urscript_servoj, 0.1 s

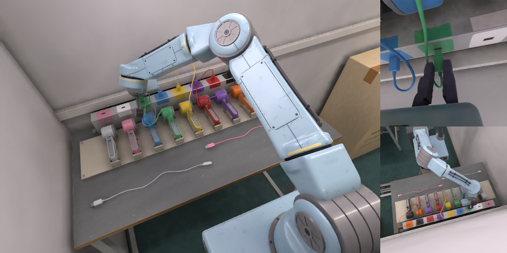R joints 3 63 53 81 -108 58 65, 724 249 113, 57 1 -82, -2 100 0, 15. Torso joints 527. Base. Camera 18 260 640, 65 -19 -73, -36 -93 -8
servoj([0.0594, 1.1031, 0.9172, 1.4086, -1.8776, 1.0057, 1.1343])
rq_move(203)
set_torso([0.527])
set_base([0.000, 0.000, 0.0000])

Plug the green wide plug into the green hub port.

servoj([0.0570, 1.1087, 0.9128, 1.4080, -1.8822, 1.0029, 1.1414])
rq_move(255)
